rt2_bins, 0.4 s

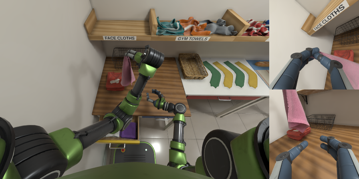R 507 -125 959, 86 45 -24, 47 -88 0, 32, tips 0 -25 146, 12 24 147, -12 24 147. L 629 41 1223, 67 71 -23, 25 -50 -83, 0, tips 0 3 144, 12 5 144, -12 -4 147. Base. Head 0 57. Camera 103 -1 1639, 54 0 -84, 0 -100 0

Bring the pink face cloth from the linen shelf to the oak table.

0 128 165 139 134 117 110 190 128 128 128 128 128 128 128 128 128 128 128 128 128 128 128 255 128 128 128 128 128 128 128 128 128 128 128 128 128 128
